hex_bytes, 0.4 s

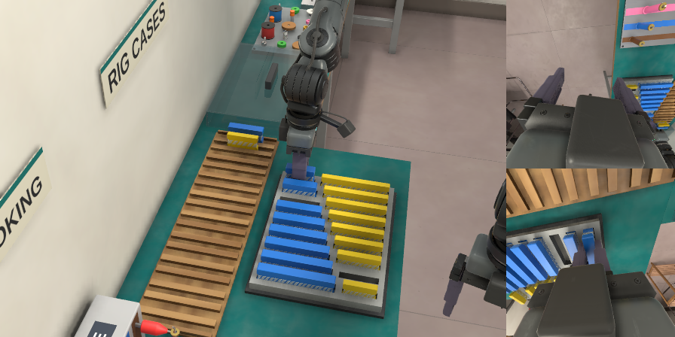R 105 898 1052, 0 100 0, 22 0 97, 17. L 320 725 546, 0 100 0, -88 0 48, 94. Base. Camera 953, 1 65 76, 100 -1 0

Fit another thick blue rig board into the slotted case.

7FC80189C800800800A8B800800800800800800000800800800
